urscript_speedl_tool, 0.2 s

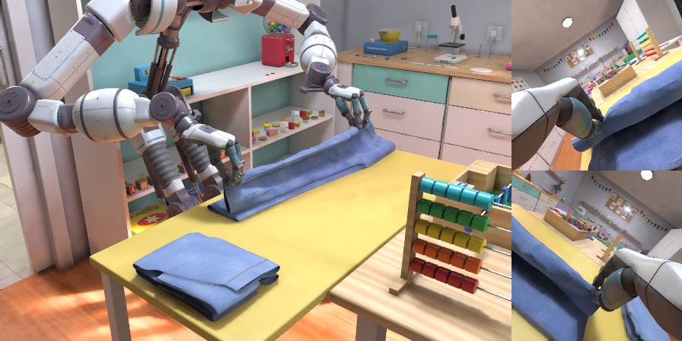R -73 533 1214, 29 94 -19, 79 -34 -50, 0, tips 23 51 151, 30 70 155, 6 65 153. L 346 529 1649, 34 86 -38, -58 51 64, 0, tips 22 -47 154, 31 -63 155, 5 -59 153. Base. Camera 635, -1 39 92, 100 2 0

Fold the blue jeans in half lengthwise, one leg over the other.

speedl(in_tool([0.015, -0.107, 0.031, -0.32, 0.06, -0.14]), a=5) # right
rq_move(255) # right
set_thumb([0.000, 0.000, 0.000]) # right
set_index([0.000, 0.000, 0.000]) # right
set_middle([0.000, 0.000, 0.000]) # right
speedl(in_tool([0.009, 0.089, 0.021, 0.24, 0.09, 0.14]), a=5) # left
rq_move(255) # left
set_thumb([0.000, 0.000, 0.000]) # left
set_index([0.000, 0.000, 0.000]) # left
set_middle([0.000, 0.000, 0.000]) # left
set_base([0.000, 0.000, 0.00])
